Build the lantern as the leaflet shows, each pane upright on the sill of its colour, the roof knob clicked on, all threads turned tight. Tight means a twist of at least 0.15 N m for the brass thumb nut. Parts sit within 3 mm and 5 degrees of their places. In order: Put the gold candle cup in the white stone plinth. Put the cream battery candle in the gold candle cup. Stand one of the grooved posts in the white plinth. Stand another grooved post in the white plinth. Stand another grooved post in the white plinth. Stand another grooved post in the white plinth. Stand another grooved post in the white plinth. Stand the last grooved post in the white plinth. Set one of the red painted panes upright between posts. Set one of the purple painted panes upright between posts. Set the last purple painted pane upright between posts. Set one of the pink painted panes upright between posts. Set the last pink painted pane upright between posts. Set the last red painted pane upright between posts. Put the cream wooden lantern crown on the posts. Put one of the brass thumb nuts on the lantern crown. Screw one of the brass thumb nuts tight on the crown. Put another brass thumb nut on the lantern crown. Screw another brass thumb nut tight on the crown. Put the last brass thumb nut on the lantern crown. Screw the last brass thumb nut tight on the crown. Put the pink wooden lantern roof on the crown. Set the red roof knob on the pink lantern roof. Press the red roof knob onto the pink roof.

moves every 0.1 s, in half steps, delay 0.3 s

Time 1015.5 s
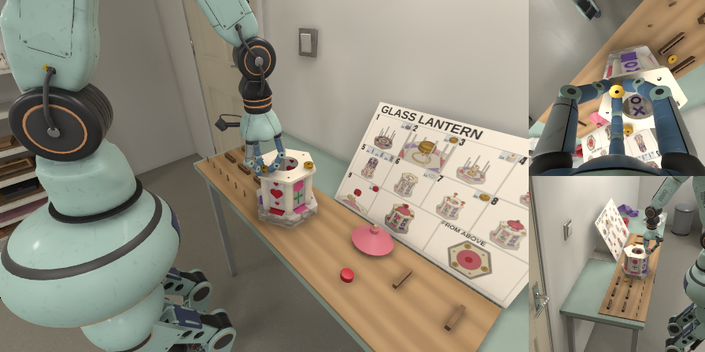C536 R494588379500600500577500564020t500482646i516509646m485509646e449452367

R498500501502618499500
R500500500500620500500
R500500500500618500500
R498500501500618500500
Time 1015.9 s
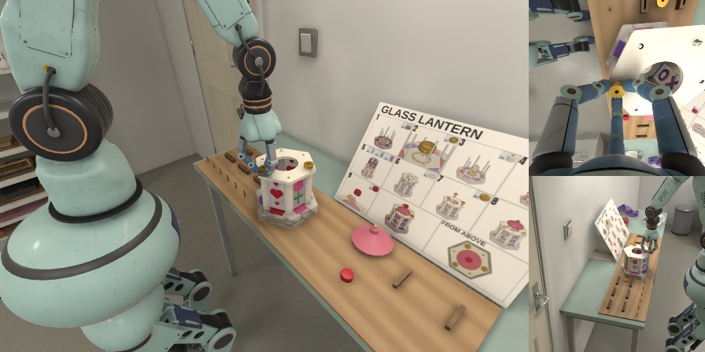C536 R494588379500600500598500480020t500482646i515509646m485509646e448452367

R498500501500618500500
R500500500500618500500
R500500500500620500500
R501500502500620500500i490496495
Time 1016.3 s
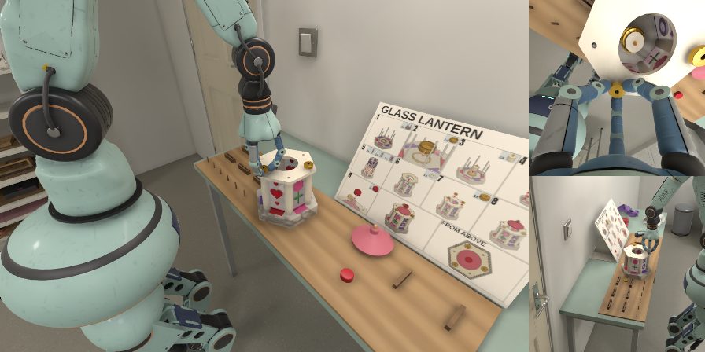C536 R494588379500600500555500416020t500482646i516509646m485509646e448452367

R501500502500616500500t500503499i493497497m506497498
R500500500500618500500t500501500i498499499m502499499
R500500500500602500500t500499500i501500500m499500500
R500498500499518498500t500497500i503502500m497502500
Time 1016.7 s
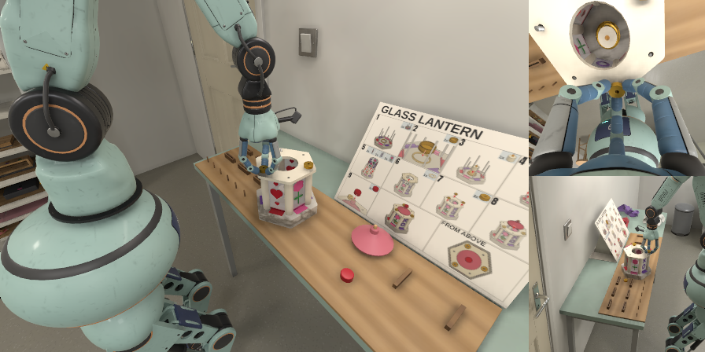C536 R494588379499600500458500409020t500482646i515509646m485509646e448452367

R502496499499428498500t500496500i503502500m497502500
R502496499500390500500
R500498500500384500500t500499500m498501500
R500500500500382500500i501501500m498501500
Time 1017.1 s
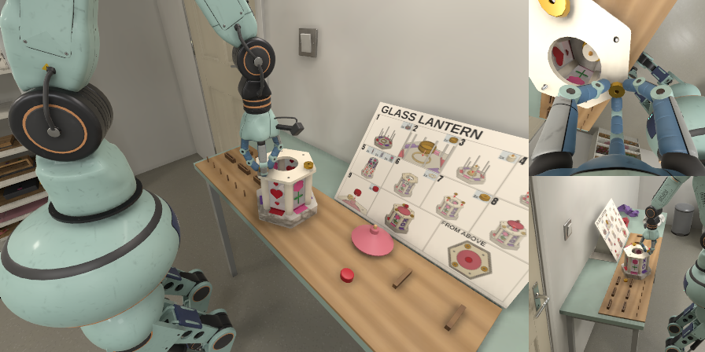C536 R494587380500600500422500437023t500480647i517509646m484509647e448452367

R500500500500382500500
R500500500500380500500t500499500i501501500
R500500500500384500500
R500500500500384500500
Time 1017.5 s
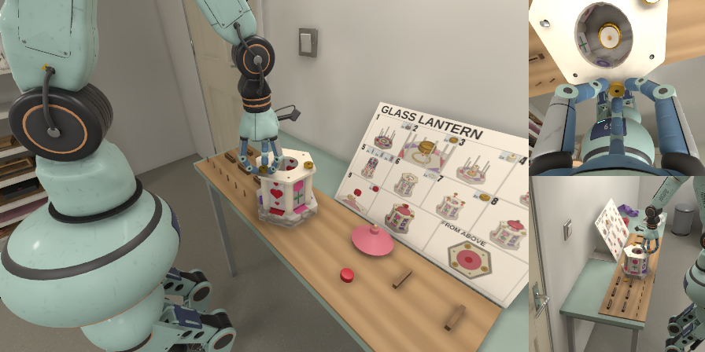C536 R494587379500600500508500400029t500477647i519511646m481511647e448452367

R500500500500380500500
R500500500498380501500
R500500500498382501500
R500500500500384500500
